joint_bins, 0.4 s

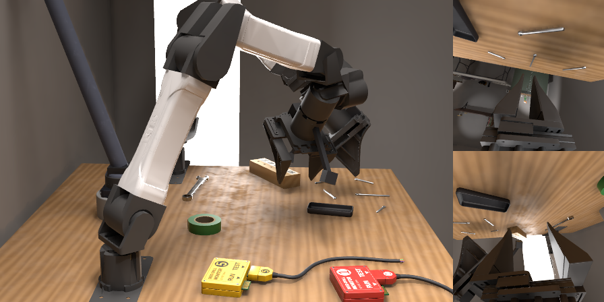R joints 38 28 81 65 53 -77, 343 7 83, -29 53 -80, -89 -46 2, 68. L joints 23 12 114 11 100 14, 474 144 58, 68 -11 -72, 11 99 -4, 18. Camera 265 -1215 458, -5 97 -26, 100 5 0

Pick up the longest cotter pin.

131 138 113 138 126 115 232 131 132 126 125 134 130 61
